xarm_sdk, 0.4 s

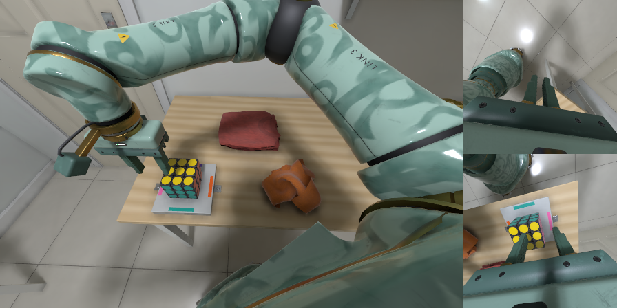R 455 23 157, 0 0 -100, 53 85 0, 50. L 373 313 182, -1 0 -100, 100 -8 -1, 12. Base. Head -30 52. Camera 203 -36 450, 53 -31 -79, -50 -87 0
right.set_servo_cartesian([455.0, 23.4, 156.6, 179.9, -0.1, 148.2])
right.set_gripper_position(388)
left.set_servo_cartesian([373.1, 312.5, 182.1, -179.5, 0.0, 85.4])
left.set_gripper_position(92)
base.move(0.0, 0.0, 0.0)
head.move(-29.9, 52.1)

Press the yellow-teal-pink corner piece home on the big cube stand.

right.set_servo_cartesian([434.0, -71.5, 164.5, 179.7, -0.1, 148.1])
right.set_gripper_position(850)
left.set_servo_cartesian([372.9, 311.3, 182.5, -179.5, -0.1, 85.4])
base.move(-0.1, 0.0, 0.0)
